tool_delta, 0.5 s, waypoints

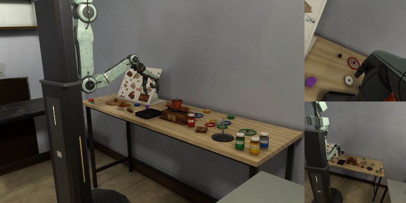R -19 418 1887, 1 100 0, 95 -1 33, 34, tips 19 21 149, 19 96 150, 8 53 90, -13 49 80. Base. Camera 1391, -1 25 97, 100 3 0

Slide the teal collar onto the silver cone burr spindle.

R608444511500501496488t500507500i500488500m500500500r500499499
